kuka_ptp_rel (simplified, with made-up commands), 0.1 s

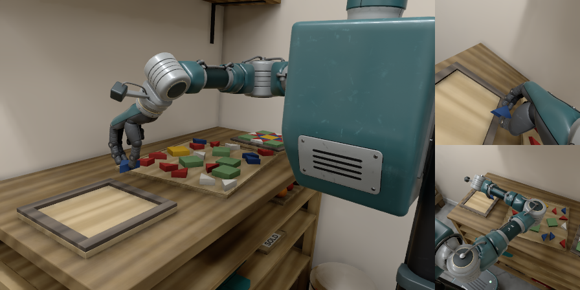R joints 85 17 -89 110 47 -89 87, 507 100 98, 3 1 -100, 99 10 3, 20, tips 15 28 124, 24 63 126, 6 63 126, -10 42 60, -21 40 55. Torso joints 649. Base. Camera -108 494 330, 64 -73 -26, -74 -67 5

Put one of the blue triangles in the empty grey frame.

PTP_REL {A1 -0.45, A2 -3.09, A3 -0.08, A4 -3.09, A5 -0.67, A6 0.58, A7 -0.27}
GRIP(4.3)
